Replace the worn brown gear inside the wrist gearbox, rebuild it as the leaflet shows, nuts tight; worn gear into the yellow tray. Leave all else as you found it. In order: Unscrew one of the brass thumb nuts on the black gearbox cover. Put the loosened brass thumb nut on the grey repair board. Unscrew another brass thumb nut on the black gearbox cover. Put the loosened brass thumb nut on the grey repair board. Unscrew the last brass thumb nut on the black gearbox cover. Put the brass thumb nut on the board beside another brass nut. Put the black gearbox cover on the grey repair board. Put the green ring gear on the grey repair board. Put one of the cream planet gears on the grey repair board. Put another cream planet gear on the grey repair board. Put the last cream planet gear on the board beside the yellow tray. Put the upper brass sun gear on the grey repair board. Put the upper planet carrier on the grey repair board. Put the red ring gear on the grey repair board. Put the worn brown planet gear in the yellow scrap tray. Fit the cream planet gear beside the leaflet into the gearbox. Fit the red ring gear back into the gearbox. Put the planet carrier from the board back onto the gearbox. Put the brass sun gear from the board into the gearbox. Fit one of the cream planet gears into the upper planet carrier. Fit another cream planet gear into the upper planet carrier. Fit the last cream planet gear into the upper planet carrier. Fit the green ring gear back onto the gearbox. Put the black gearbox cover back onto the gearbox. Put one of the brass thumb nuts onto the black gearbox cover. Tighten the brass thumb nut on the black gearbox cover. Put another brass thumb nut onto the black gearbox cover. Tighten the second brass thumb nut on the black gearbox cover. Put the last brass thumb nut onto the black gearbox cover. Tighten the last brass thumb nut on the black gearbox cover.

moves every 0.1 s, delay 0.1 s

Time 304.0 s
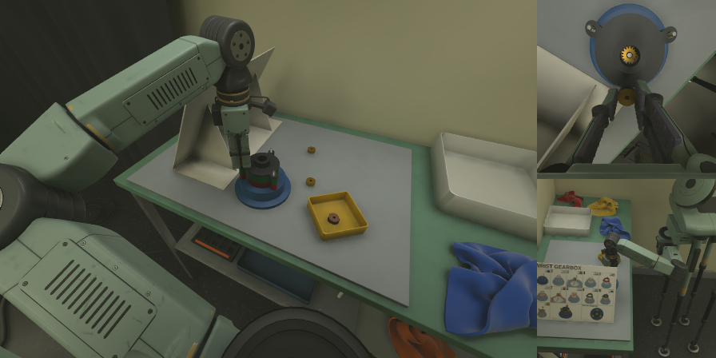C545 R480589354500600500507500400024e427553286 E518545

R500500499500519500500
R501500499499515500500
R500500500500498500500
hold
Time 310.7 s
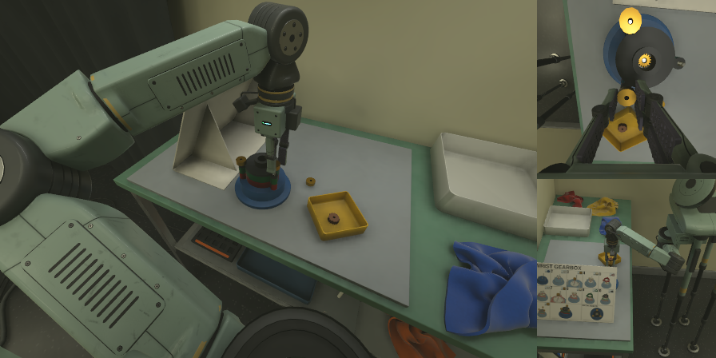C545 R501584344500600501537499593024e432545289 E518545

hold
R500500500
hold
R500501500
R499502500500501500500
R499503500
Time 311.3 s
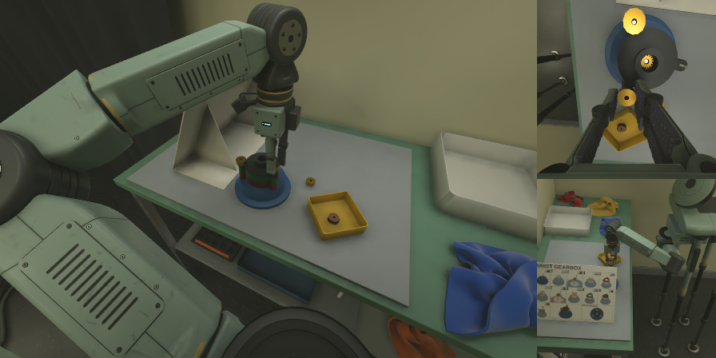C545 R500584344501600500535500593024e432545289 E518545

R500504500
R500504500
R500503500
R500503500
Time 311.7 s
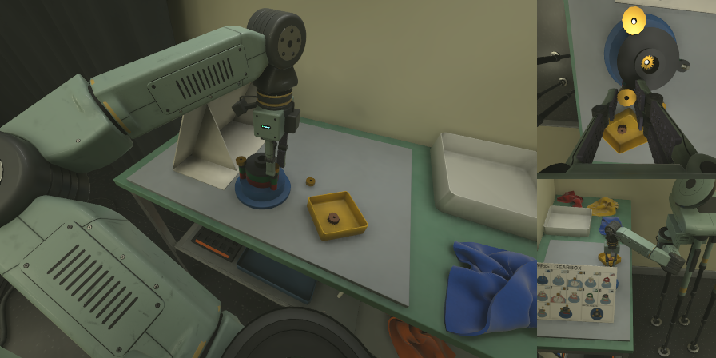C545 R500585344501600500536500593024e432545289 E518545

R500503500
R500504500
R500504500
hold
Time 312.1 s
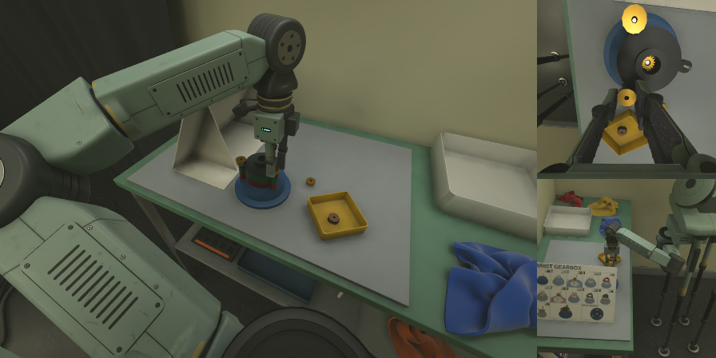C545 R500587344500600500536500593024e432546289 E518545

R500500500
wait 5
R500500500501522500506
R500500500501545500500
R500500500500554500500
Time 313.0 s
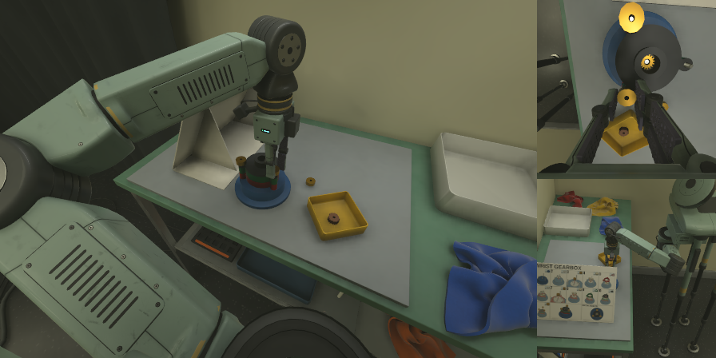C545 R500587344500600500547500588024e431547290 E518545

R500500500500554500500e500510507
R500500500500554500500e500496498
R500500499500554500500e500497498
R500500499500554500500e500500500
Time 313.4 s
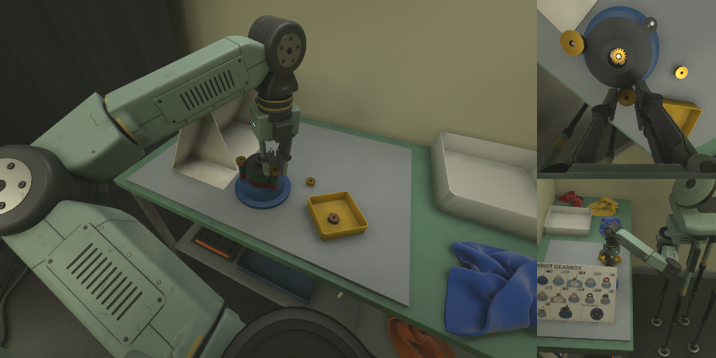C545 R501588345500600500598500518024e431552293 E518545

R500500499500555500500e500500499
R500500499500554500500e500502501
R499500499500554500500e500499499
R499500499500554500500e499501500
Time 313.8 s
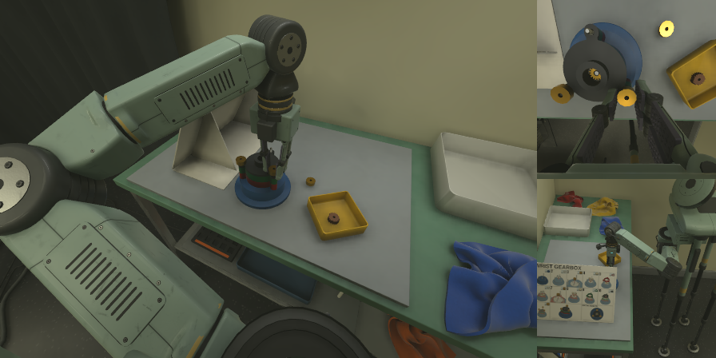C545 R501587344500600500580500440024e431552293 E518545

R499500499500554501500e500501501
R499500499500555501500e500499499
R499500499500554501500e500500500
R499500500500554500500e500499499
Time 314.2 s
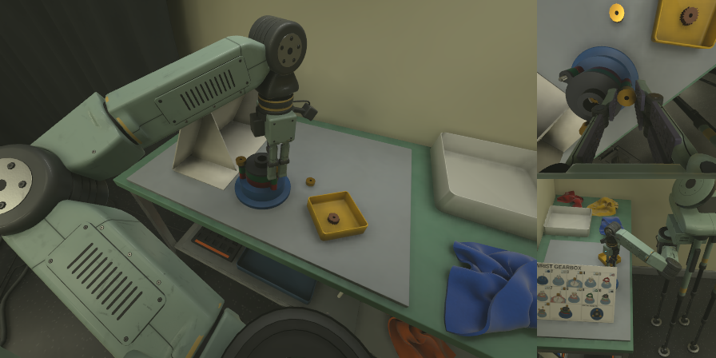C545 R501587344500600500522500403024e431552293 E518545

R499500500500553500500e499501500
R499500500501553501500e499501500
R499500500501554501500e500499499
R499500500501554500500e500502500
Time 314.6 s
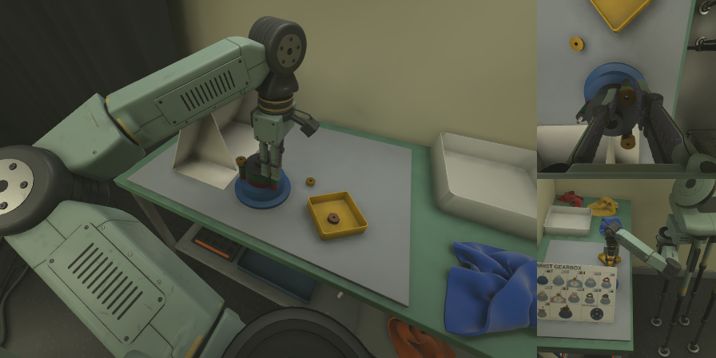C545 R501587344500600500437500423024e431553293 E518545

R499500501500550500510e500497498
R499500501500535500506e500495497
R499500501501513500500
R500500500500481500500
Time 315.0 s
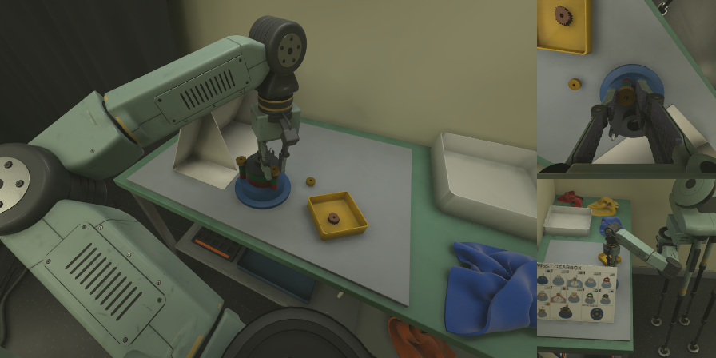C545 R501587344500600500404500471029e431552293 E518545

R500500500500454500500
R500500500500442500500e502485491
R500500500500439500500e500496497
R500500500500439500500e500498499
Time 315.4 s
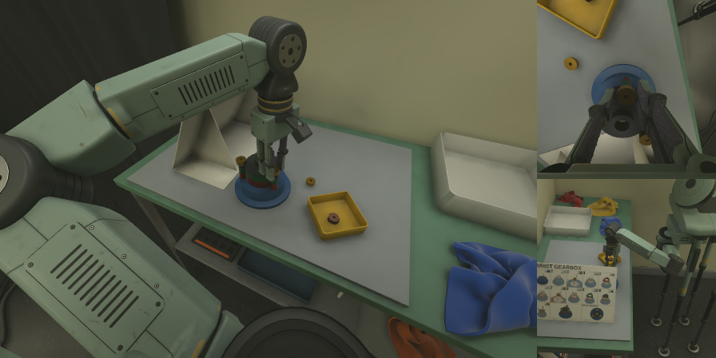C545 R501587344500600500432500427031e431546290 E518545

R500500500500440500500e500498499
R500500500500440500500e500500500
R500500500500439499500e500500499
R500500500500439499500e500499499
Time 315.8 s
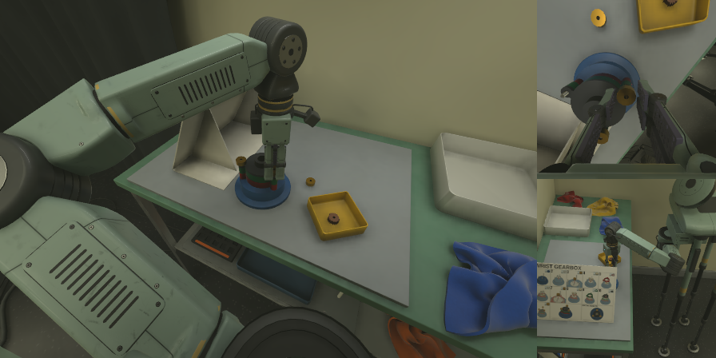C545 R501588344500600500526500403031e432546289 E518545

R500499500500440500500e500501501
R500500500500441500500e499506504
R500500500500439500500e500503502
R500500500500441500500e500499499
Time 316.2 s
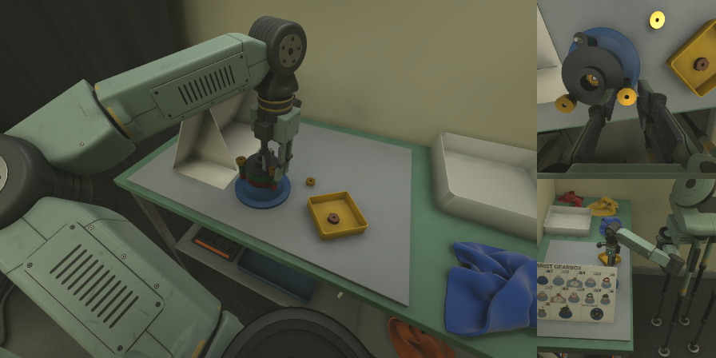C545 R501588344500600500592500461031e431547290 E518545

R500500500500441500500e500501501
R500500500500439500500e500501501
R500500500500439499500e501498499
R500500500500440499500e500500499
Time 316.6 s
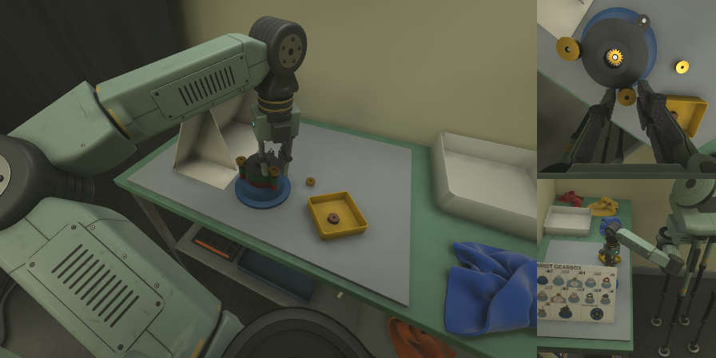C545 R501587344500600501588500547031e431547289 E518545

R500500500500443500490e500499500
R500500500499463500500
R500500500500483500500e501498499
R500500500500494500500
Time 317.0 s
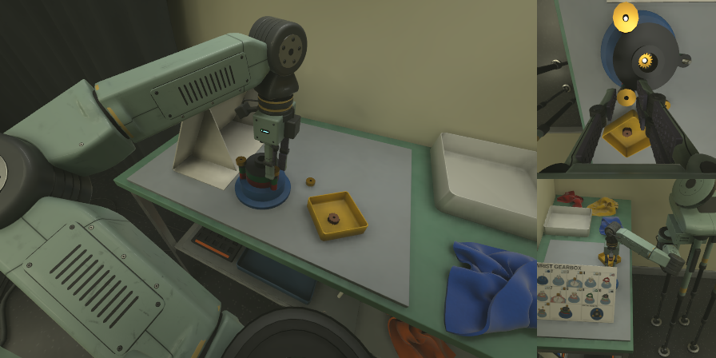C545 R501588344500600500539500592025e432546289 E518545

hold
hold
hold
hold
R500500500500525500500
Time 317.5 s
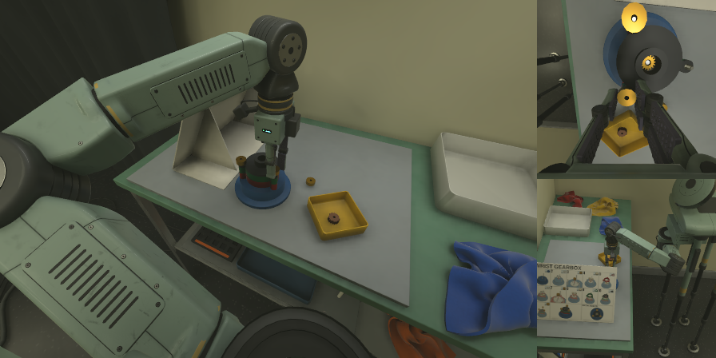C545 R501587344500600500537500593024e432546289 E518545

R500500500500550500500
R500500500500560500500e498517510
R500500500500559500500e499507504
R500500500500559500500e499503501
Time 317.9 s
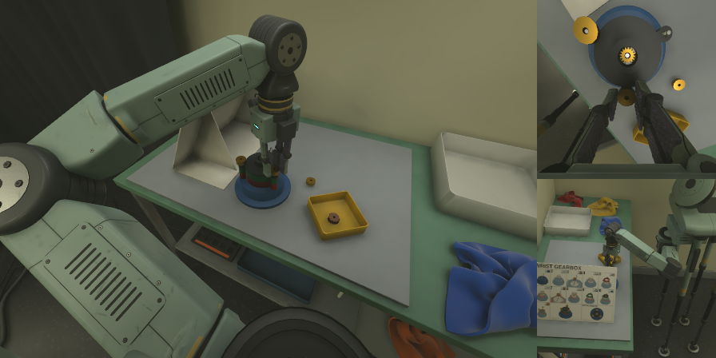C545 R501587344500600500593500537024e431552293 E518545

R500500499500559500500e499500499
R500500499500561500500e500497498
R500500499500559500500e500501500
R500500499500561500500e500502501
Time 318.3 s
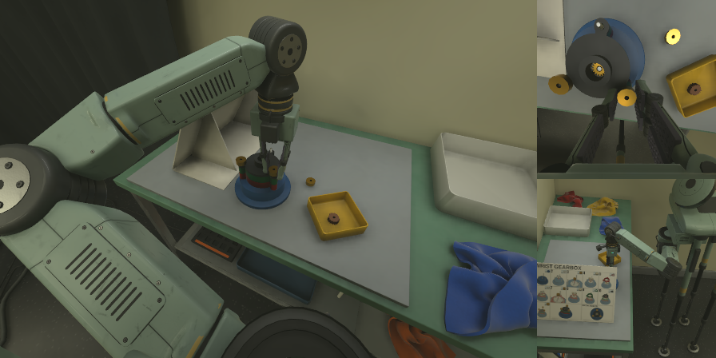C545 R501587344500600501592500461024e431552293 E518545

R499500499500560500500e500502501
R499500499500559501500e500501501
R499500499500559501500e500498499
R499500499500559501500e500497498
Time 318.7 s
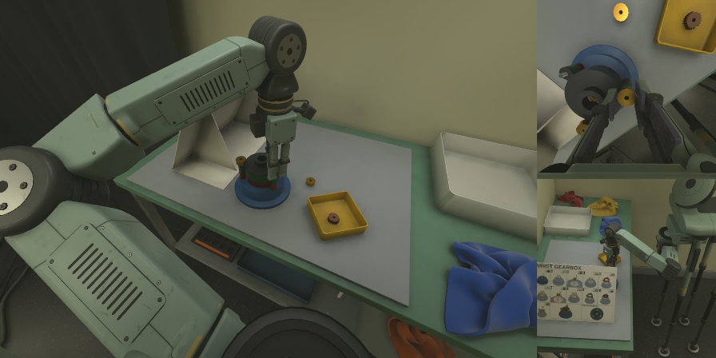C545 R501587344501600500517500401024e431553293 E518545

R499500500500560501500e500499500
R499500500500561501500e500498499
R499500500500560500500e500496497
R499500500500561500500e500502501
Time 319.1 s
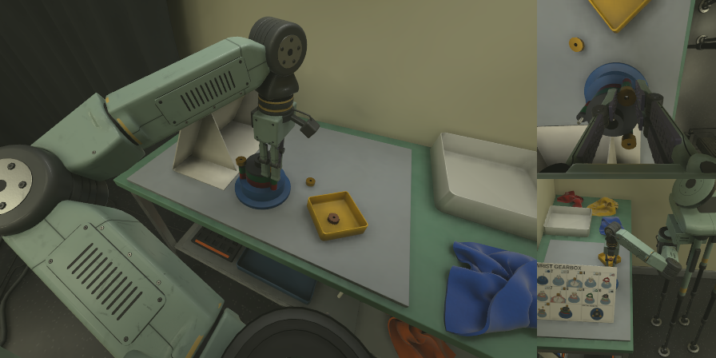C545 R501588344500600500442500419024e431553293 E518545

R499500500501556501510e500500500
R499500500501539501506e500497498
R499500501500513500500
R500501500500481500500
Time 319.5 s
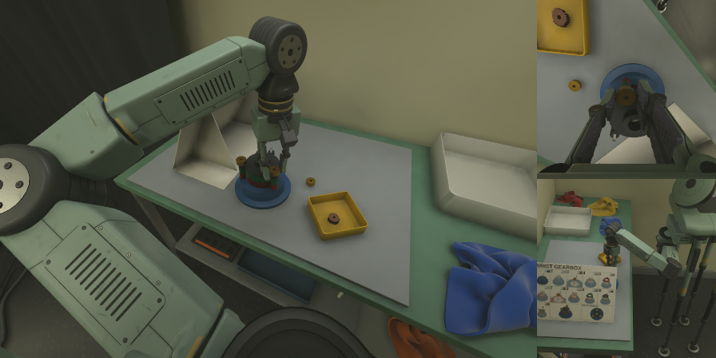C545 R501588344500600500404500472031e431552293 E518545

R500500500500454500500
R500499500500442500500e502484491
R500500500500439499500e500495496
R500501500500439499500e500498498
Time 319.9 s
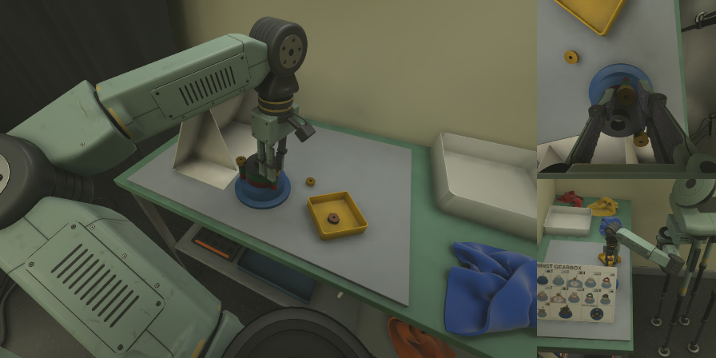C545 R501588344500600500441500419031e431547290 E518545

R500500500500441500500e500499499
R500499500500440500500e500502501
R500500500500440500500e500500500
R500500500500440500500e500498499
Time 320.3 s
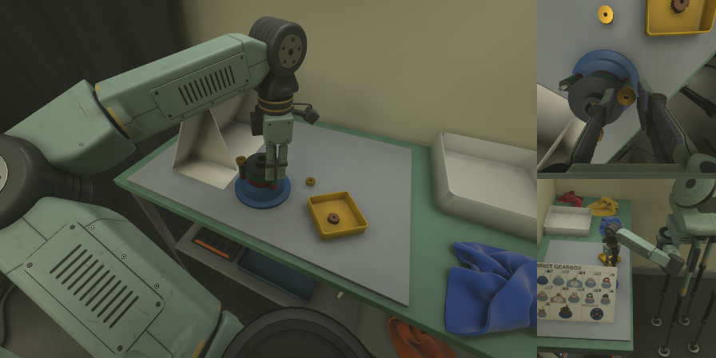C545 R501588344500600500537500407031e432546289 E518545

R500500500500439500500e500501501
R500500500500439499500e500501500
R500500500500441499500e500498498
R500500500500440500500e500500500
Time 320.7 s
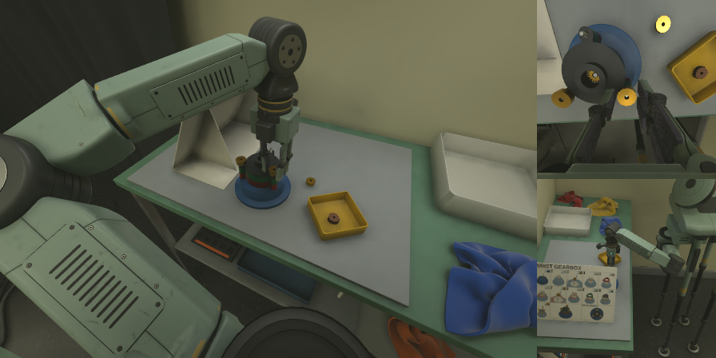C545 R501588344500600500592500461031e431546289 E518545

R500500500500440500500e500505504
R500500501500439500500e500504503
R500500500500440500500e500499499
R500500499500440500500e500500500
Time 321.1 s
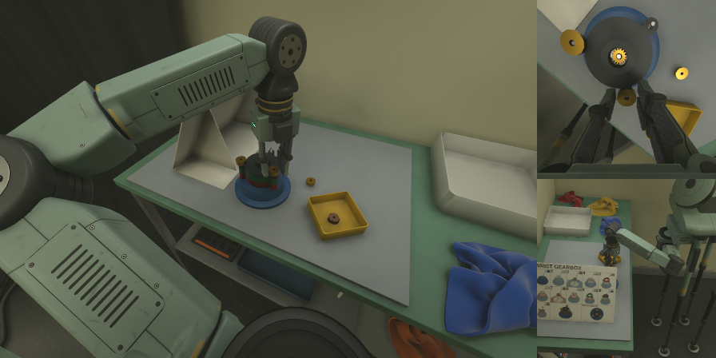C545 R501587344500600501583500556031e431546289 E518545

R500500500500443500490e500499500
R500500500500461500500
R500500500500483500500e500498499
R500500500500494499500
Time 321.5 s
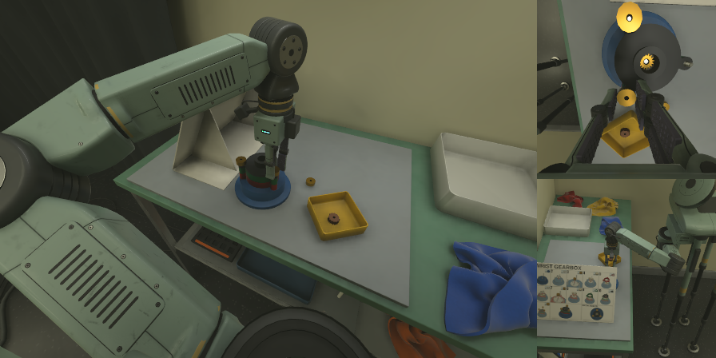C545 R501588344500600501538500593025e432546289 E518545

hold
R500500500500500500500
hold
hold
hold
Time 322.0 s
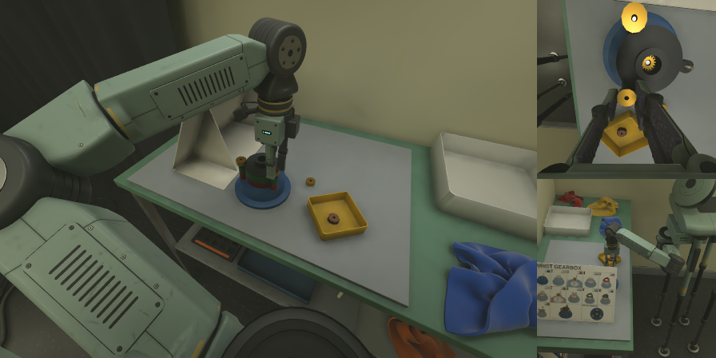C545 R501588344500600500536500593024e431546289 E518545

R500500500500525500500
R500500500500550500500
R500500500500559500500e499517510
R500500500500559500500e500507504
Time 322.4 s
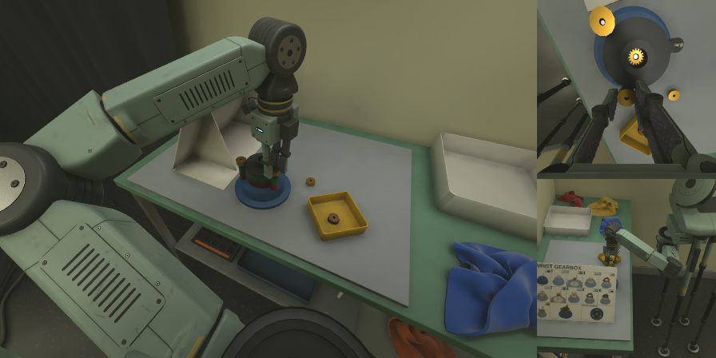C545 R501588344500600500582500557024e431552293 E518545

R500500500500560500500e500503502
R500500499500560500500e500498499
R500500499500560500500e500497498
R500500499500560500500e500502501
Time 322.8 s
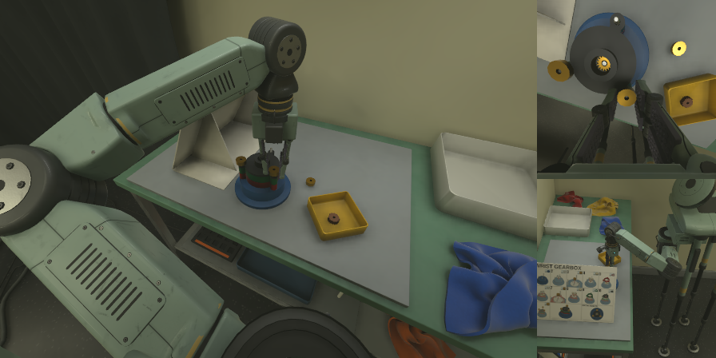C545 R501588344500600500596500472024e431552293 E518545

R499500499500560500500e500502501
R499500499500560500500e500501500
R499500499500559501500e500501501
R499500499500560501500e500498499
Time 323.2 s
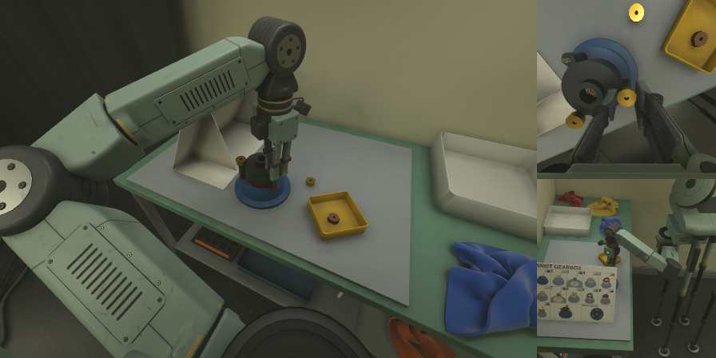C545 R501588344500600500537500407024e431553293 E518545

R499500500500559501500e500496498
R499500500501561500500e500500499
R499500500501560500500e499499498
R499500500500559501500e500501501
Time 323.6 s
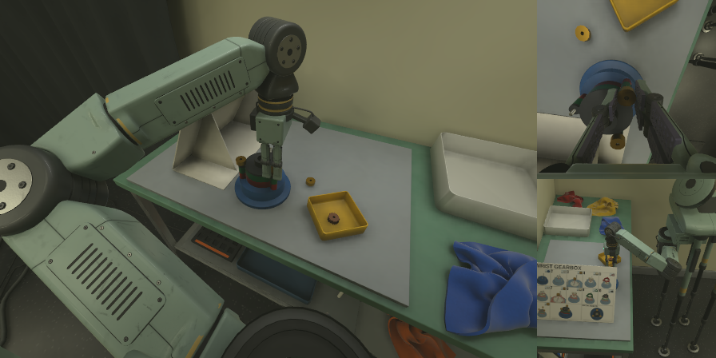C545 R501588344501600500452501412024e431553293 E518545

R499500500500561501500e500502502
R499500500500558500510e500497498
R499500501500539500506e500494496
R499500501500514500500
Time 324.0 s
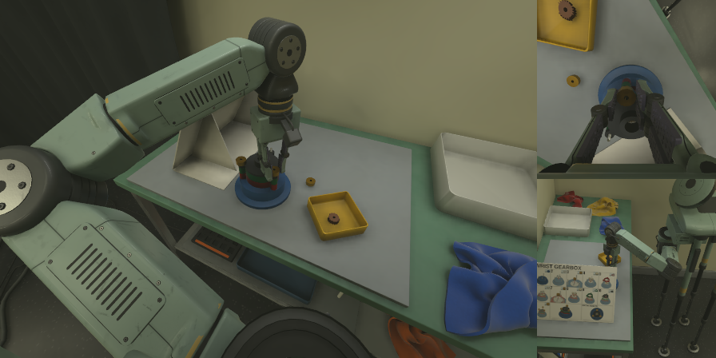C545 R501588344500600500404500471032e431552293 E518545

R500500500500481500500
R500500500500454500500
R500500500500441500500e502484491
R500500500500439500500e501495497
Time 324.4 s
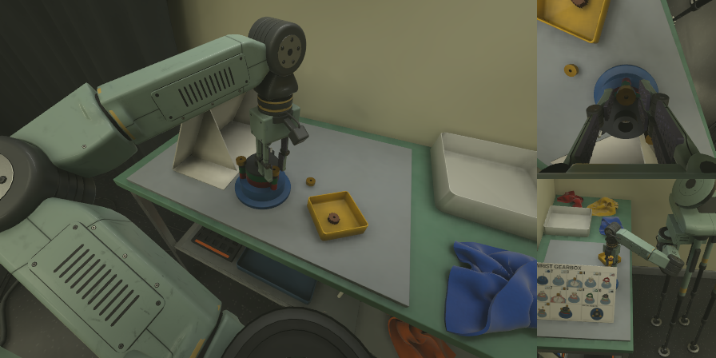C545 R500588344500600500425500434035e431548290 E518545

R500500500500440500500e500499499
R500500500500440500500e500499499
R500500500500441500500e500501501
R500500500500439500500e500500500
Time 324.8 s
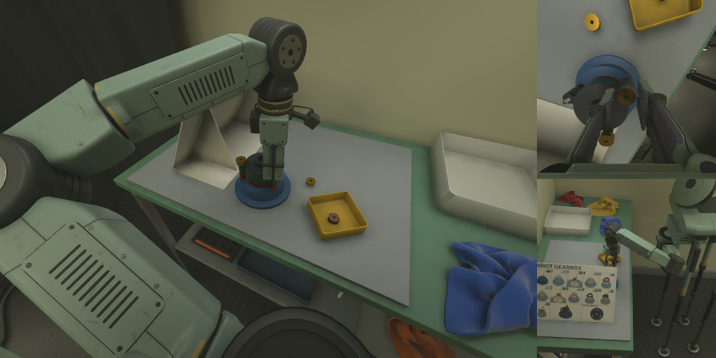C545 R501588344500600500516500401031e431546289 E518545

R500500500500440500500e500498499
R500500500500440500500e500501501
R500500500500441500500e499502500
R500500500500440500500e500498498
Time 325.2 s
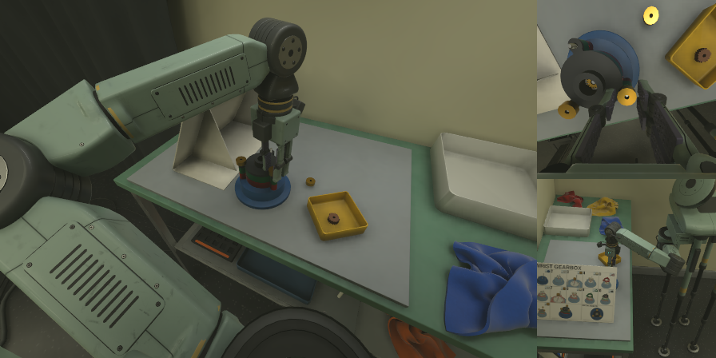C545 R501588344500600500587500450031e432546289 E518545

R500500500500439500500e500499499
R500500500500439500500e499505503
R500500500500440499500e499505502
R500500500500441500500e500499499
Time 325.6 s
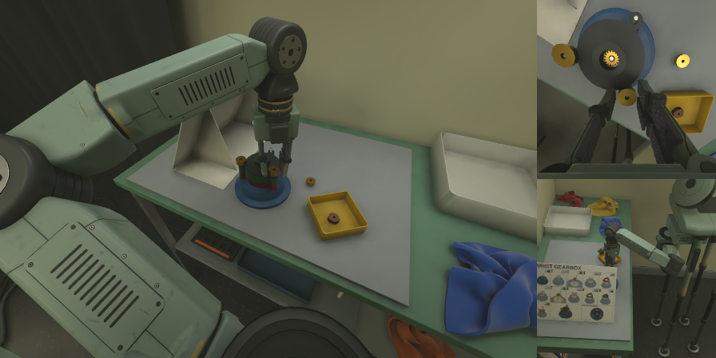C545 R501588344500600500592500538031e431547289 E518545

R500500500500441500500e500500500
R500500500500444500490e500500500
R500500500500462500500
R500500500500482500500e500497499
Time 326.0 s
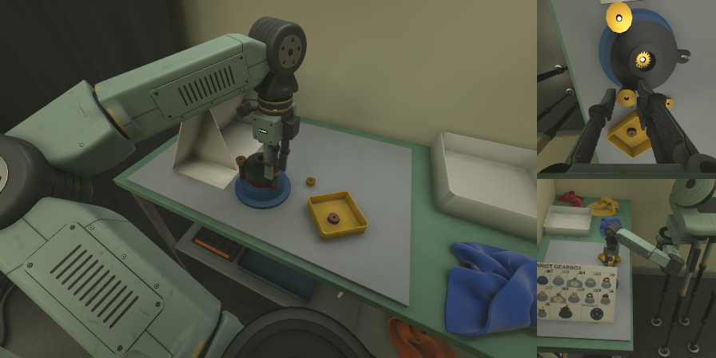C545 R501588344500600500541500591026e432546289 E518545

R500500500500494500500
hold
hold
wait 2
R500500500500525500500
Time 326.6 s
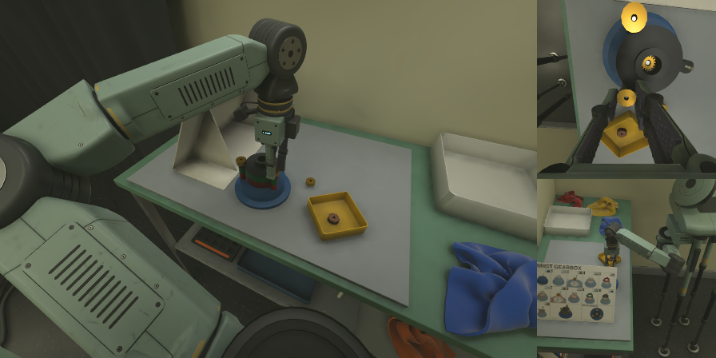C545 R501588344500600500536500593025e431546289 E518545

R500500500500550500500
R500499500500559500500e498518510
R500500500500560500500e500508505
R500500499500559500500e500502501
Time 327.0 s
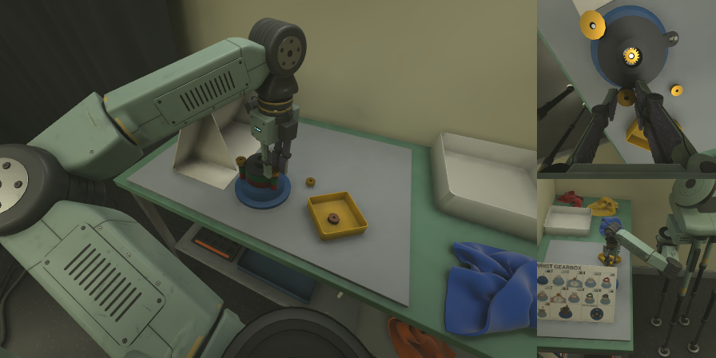C545 R501588344500600500588500547025e431553293 E518545

R500500499500559500500e500498499
R500500499500560500500e500497498
R499500499500560500500e500502501
R499500499500560501500e500502501
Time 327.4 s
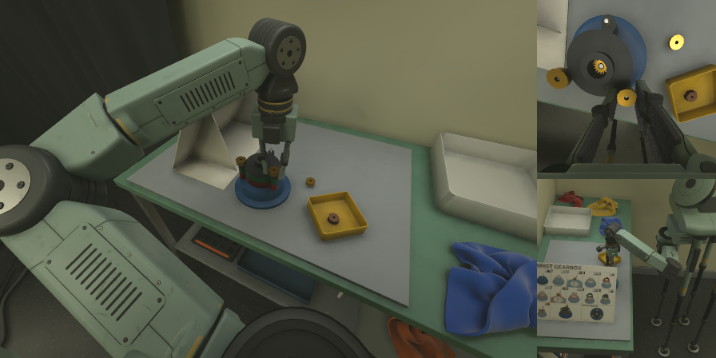C545 R501588344500600500596500472025e431552293 E518545

R499500499500561501500e500501501
R499500499500561501500e500500500
R499500500500559500500e500497498
R499500500500559500500e500496497
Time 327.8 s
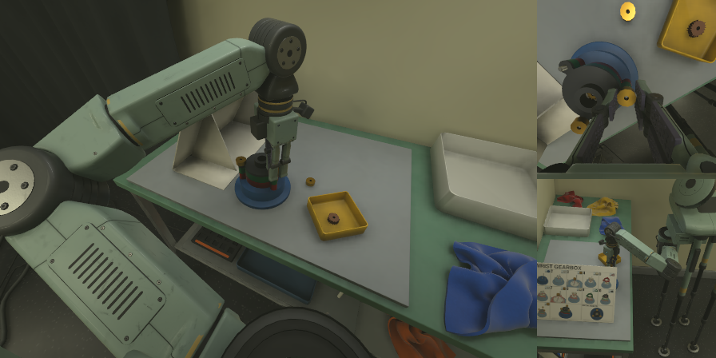C545 R501588344500600500527500404025e431553293 E518545

R499500500501560501500e500500500
R499500500501560501500e500499499
R499500500501560500500e499502500
R499500500500560500500e499503501
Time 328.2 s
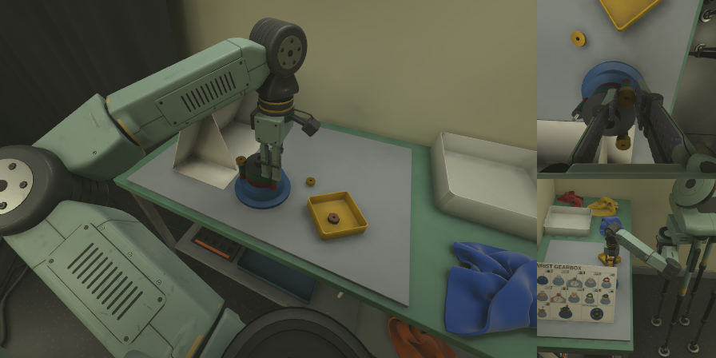C545 R501588344500600500451500413025e431553293 E518545

R499500501500556500510e500496498
R499500501500538500506e500494496
hold
R500500500500481500500
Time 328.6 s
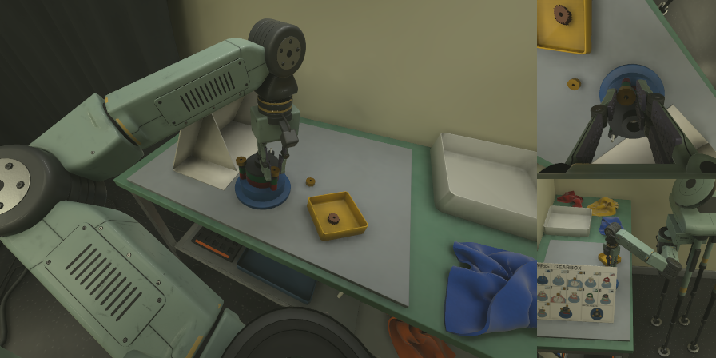C545 R501588344500600500404500472031e431552293 E518545

R500500500500454500500
R500500499500442500500e502484490
R500499500500441500500e501496498
R500500501500439500500e500498499
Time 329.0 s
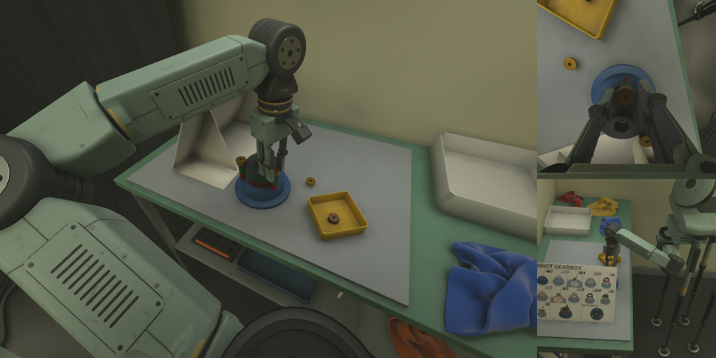C545 R501588344500600500441500419031e431547289 E518545

R500500500500440500500e500499499
R500500499500439500500e499502500
R500500500500441500500e500500500
R500500500500439500500e500498499
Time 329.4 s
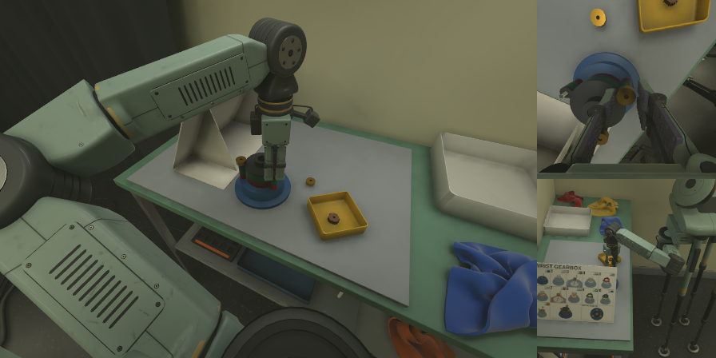C545 R501588344500600500527500404031e431546289 E518545

R500500500500440500500e500500500
R500500500500441500500e500501500
R500500500500439500500e500499499
R500500500500440500500e500500500
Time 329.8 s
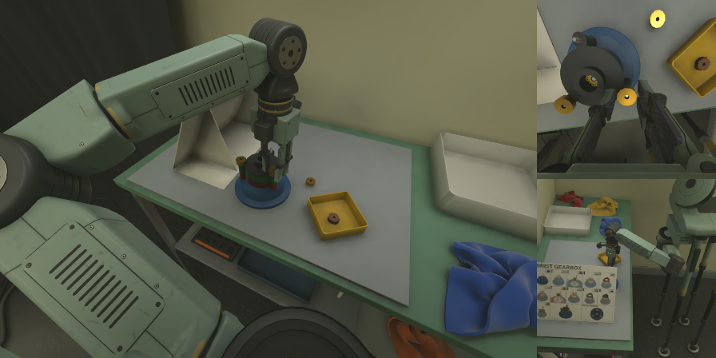C545 R501588344500600500587500450031e432546289 E518545

R500500500500440500500e499505503
R500500500500441500500e499505503
R500500500500440500500e500499499
R500500500500440500500e500500500
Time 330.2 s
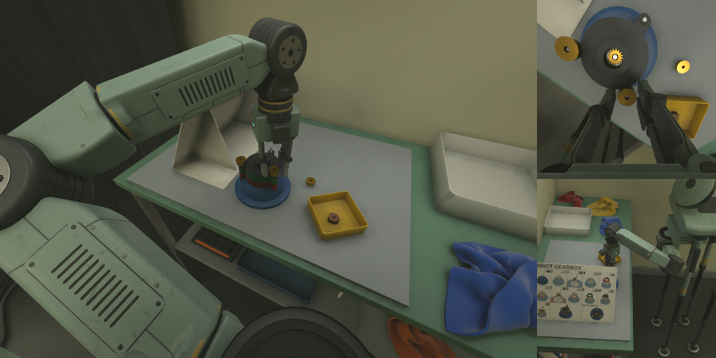C545 R501588344500600500593500537031e431547290 E518545

R500500500500443500490e500500500
R500500500500462499500
R500500500500483500500e500498498
R500500500500494500500
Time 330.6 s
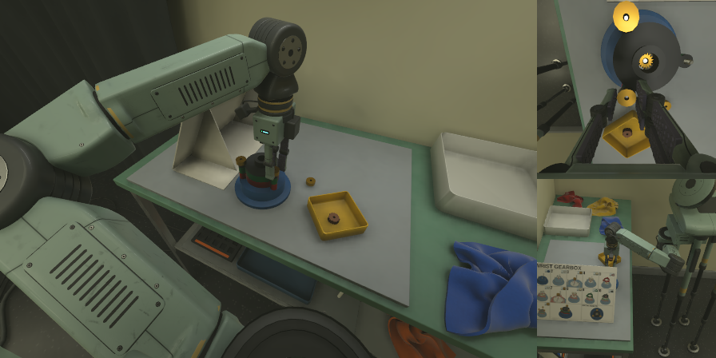C545 R501588344500600500541500591026e431546289 E518545

hold
hold
R500500500500526500500
R500499500500550500500
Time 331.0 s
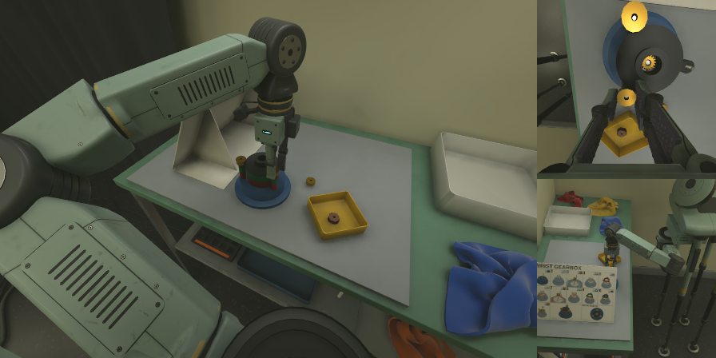C545 R501588344500600500540500592025e431548290 E518545

R500499500500560500500e498517511
R500500500500559500500e499507504
R500500500500561500500e500501501
R500500500501560500500e500498498
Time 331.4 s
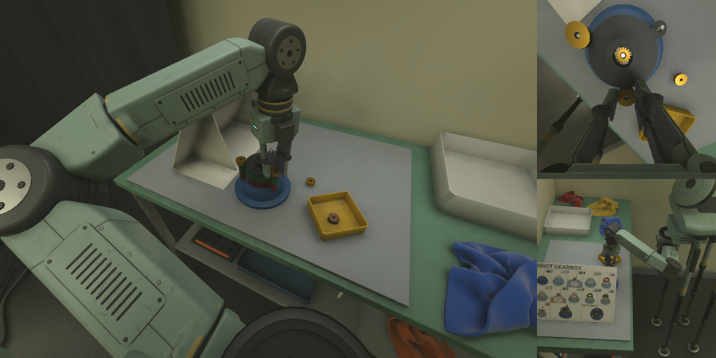C545 R501588344500600500596500527025e431553293 E518545

R500500500501560500500e500498498
R499500500500560500500e500502501
R499500500500559501500e500501501
R499500500500561501500e500501501
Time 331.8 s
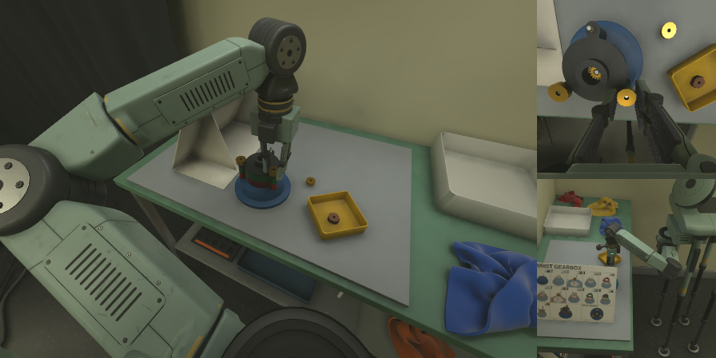C545 R501588344501600500588500452025e431552293 E518545

R499500500500561500500e500501501
R499500500500560500500e500497498
R499500500501559501500e500497498
R499500500501559501500e500501500
